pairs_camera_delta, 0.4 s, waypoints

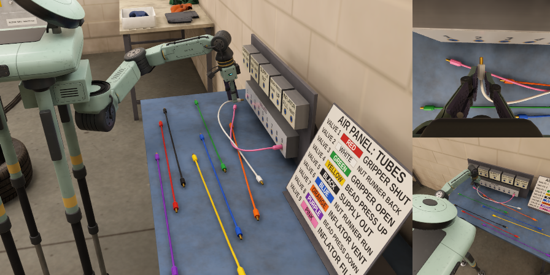R 114 -165 1743, 23 84 50, 20 46 -86, 14. Base. Camera 800, -4 -87 -49

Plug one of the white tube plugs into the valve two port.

position x=+21 y=+9 z=+15 rotation rx=+0.6 ry=+0.0 rz=+0.0 grip=-14 | base forward=+0 left=+0 turn_left=+0.0
